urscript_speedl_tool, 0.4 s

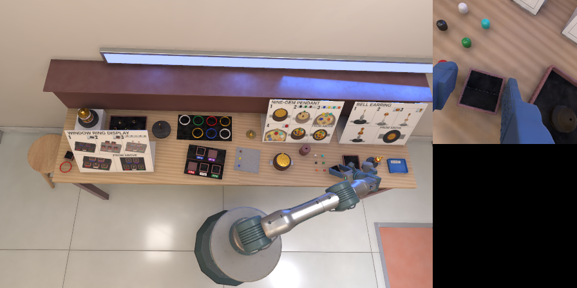R 803 1599 473, -21 80 56, 94 0 35, 58. Base. Camera 1630, 4 93 36, 100 -4 0

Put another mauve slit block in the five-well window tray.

speedl(in_tool([-0.007, 0.001, 0.011, 0.00, 0.00, 0.00]), a=5)
rq_move(134)
set_base([0.000, 0.000, 0.000])
